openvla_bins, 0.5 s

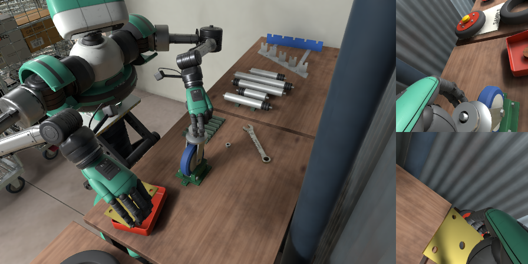R -149 158 629, 6 76 65, 86 30 -42, 69, tips 16 4 124, 21 91 125, 4 86 125, -13 92 122, -28 91 108. L -7 -11 936, 5 76 65, -24 -62 75, 43, tips 14 -15 124, 24 -73 126, 6 -74 125, -10 -43 56, -21 -41 51. Base. Camera 772, -6 -76 -64

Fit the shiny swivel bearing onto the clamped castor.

128 128 128 128 128 128 143 128 128 128 128 128 128 128 128 128 128 128 128 128 128 128 128 134 133 128 128 128 76 128 128 128 128 128 128 128 128 128 128 128 128 128 128 128 128 128 128
